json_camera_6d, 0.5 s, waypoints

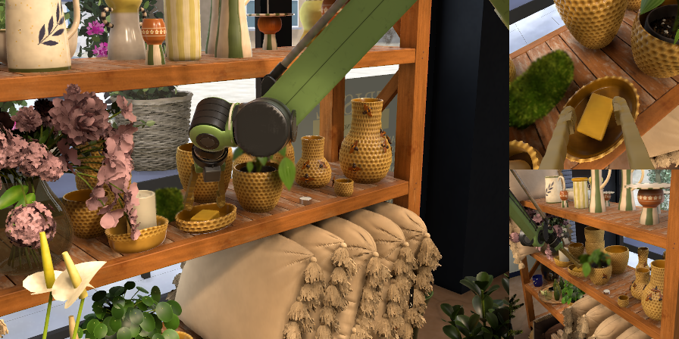R -108 68 1319, -12 59 80, 97 -8 21, 53. Camera 450, -1 -97 -25
{"arm": {"position": [-0.108, 0.068, 1.319], "rotation": [-0.191, -0.803, 0.565, 0.974, -0.083, 0.211], "gripper": 0.053}}

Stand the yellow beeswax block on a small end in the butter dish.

{"arm": {"position": [-0.112, 0.072, 1.314], "rotation": [0.166, -0.829, 0.533, 0.971, 0.044, -0.234], "gripper": 0.053}}
